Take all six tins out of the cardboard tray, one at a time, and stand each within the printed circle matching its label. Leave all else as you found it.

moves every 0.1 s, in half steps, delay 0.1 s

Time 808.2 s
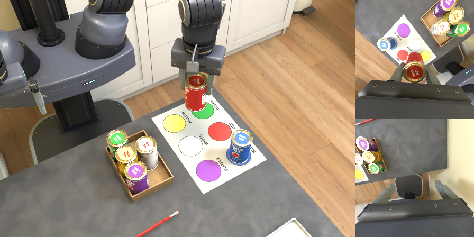C552 R413661377500600500409500459110e357585429 L514671408499600501404499527052e491593480

L574576520
L550592513
L529592508
L513576505
L503550503
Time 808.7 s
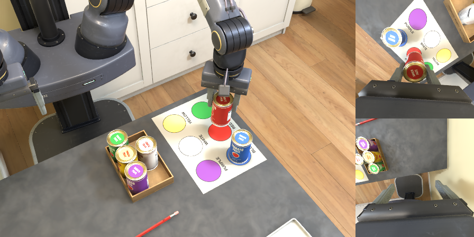C552 R413661377500600500409500459110e357585429 L529694411499600501404499527052e500600476

L499524502
L497508501
hold
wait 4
L497496501
hold
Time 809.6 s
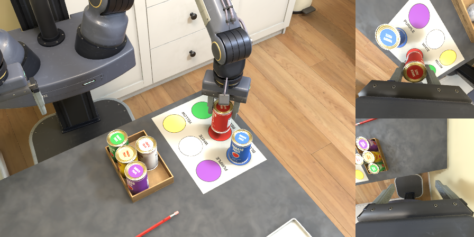C552 R413661377500600500409500459110e357585429 L529699411499600501404499527052e502602474

hold
L497510501
L497522501
L499528504
L499524502
L499518502
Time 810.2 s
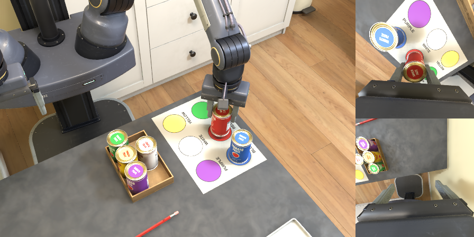C552 R413661377500600500409500459110e357585429 L529704411499600501404499527052e503603473

L497512501498500499518
L497506501
L497500501500500500500
hold
hold
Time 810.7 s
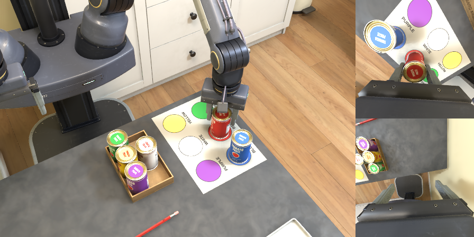C552 R413661377500600500409500459110e357585429 L529706411499600500404499527062e504604472

hold
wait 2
L499476502
L499450502
L498422499
L492410497500502500500
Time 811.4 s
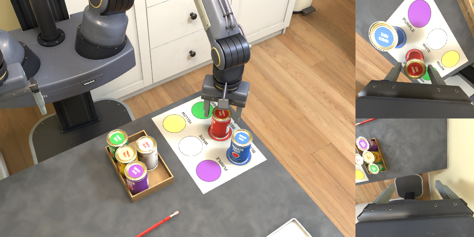C552 R413661377500600500409500459110e357585429 L529702411499600500404499527070e503603474

L465422484500508500500
L437444467500514500500
L415468458500522500500
L408484455500528500500
L406494454500530500500
